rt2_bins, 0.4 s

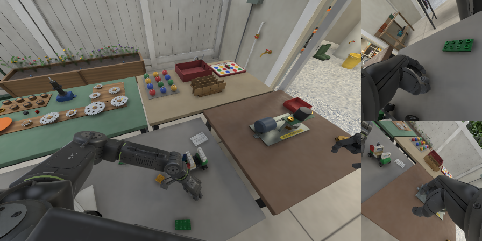R 373 -420 1090, -1 0 -100, 82 57 0, 23, tips 12 14 104, 12 64 106, 6 36 62, -9 34 56, -18 32 50. L 277 -9 779, -1 0 -100, 39 92 0, 28, tips 13 -19 105, 20 -59 105, 6 -60 105, -8 -34 56, -18 -33 50. Base. Head 10 48. Camera 130 12 1430, 66 12 -74, 17 -98 0

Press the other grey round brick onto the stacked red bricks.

0 128 128 128 128 128 128 182 128 128 128 128 128 128 128 128 128 128 128 128 128 128 128 128 128 128 128 128 128 201 128 123 128 128 132 128 128 133 128 128 128 128 128 128 128 128 128 128 128 128
